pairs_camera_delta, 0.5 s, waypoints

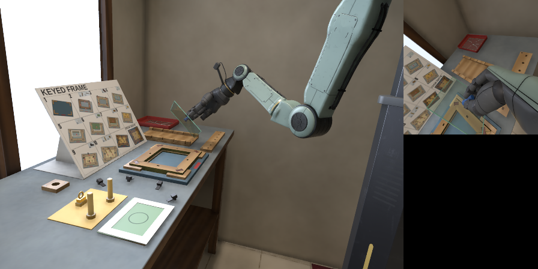R -42 -80 1093, -73 62 -30, -22 20 95, 2, tips 20 45 149, 31 65 150, 8 67 150, -14 52 68. Base. Camera 374, 7 -96 -28

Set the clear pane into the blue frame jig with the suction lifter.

position x=-19 y=+15 z=-42 rotation rx=+23.0 ry=-20.6 rz=-12.4 grip=-2 thumb thumb_x=+2 thumb_y=+12 thumb_z=-4 index index_x=-2 index_y=-8 index_z=-3 middle middle_x=+0 middle_y=-5 middle_z=-2 ring ring_x=+0 ring_y=+0 ring_z=+0 | base forward=+0 left=+0 turn_left=+0.0
